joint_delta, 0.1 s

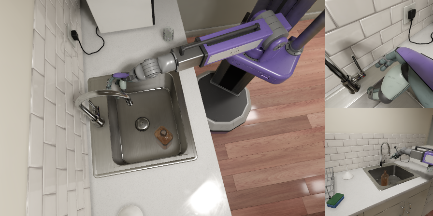R joints 38 93 93 -20 -43 92, 636 -482 1057, 74 -9 -66, -21 -97 -10, 50, tips 15 15 122, 24 80 123, 7 81 122, -9 31 79, -18 32 70. Torso joints 656. Camera 835 -99 1911, -27 -17 -95, -50 86 -1

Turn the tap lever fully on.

R547482530673587304499t500500500i500500500m500500500r500500500l500500500
